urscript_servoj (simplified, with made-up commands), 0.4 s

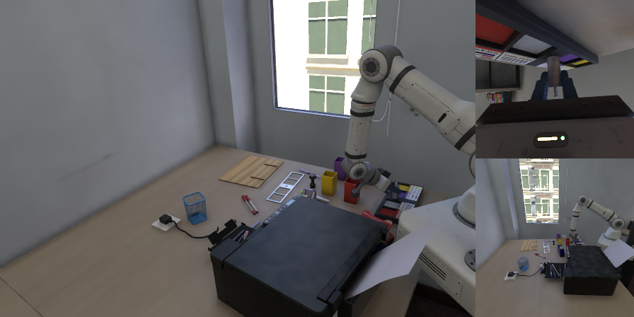R joints -22 54 121 -64 56 -6, 445 -22 63, -1 -81 -59, 100 -1 0, 22. Torso joints 536. Base. Camera -523 786 785, 88 -20 -43, -26 -96 -9
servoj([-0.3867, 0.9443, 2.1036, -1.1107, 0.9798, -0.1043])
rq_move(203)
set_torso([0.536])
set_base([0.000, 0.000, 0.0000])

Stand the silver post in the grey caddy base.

servoj([-0.3866, 0.9457, 2.1022, -1.1106, 0.9800, -0.1047])
rq_move(173)
set_base([0.000, 0.000, -0.0001])
